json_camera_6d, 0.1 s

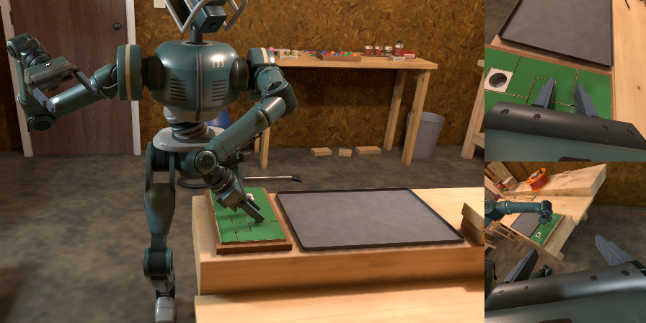R -436 -162 1103, 71 68 -20, -62 46 -63, 110. L 38 133 1118, 66 63 40, 18 39 -90, 41. Base. Camera 602, 5 -92 -39
{"right": {"position": [-0.436, -0.162, 1.103], "rotation": [0.337, -0.567, -0.751, -0.624, 0.463, -0.630], "gripper": 0.110}, "left": {"position": [0.038, 0.133, 1.118], "rotation": [0.731, -0.667, -0.146, 0.177, 0.392, -0.903], "gripper": 0.041}, "base": [0.000, 0.000, 0.000]}

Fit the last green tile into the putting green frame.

{"right": {"position": [-0.436, -0.162, 1.103], "rotation": [0.337, -0.567, -0.751, -0.624, 0.463, -0.630], "gripper": 0.110}, "left": {"position": [0.038, 0.133, 1.118], "rotation": [0.730, -0.667, -0.148, 0.177, 0.394, -0.902], "gripper": 0.053}, "base": [0.000, 0.000, 0.000]}
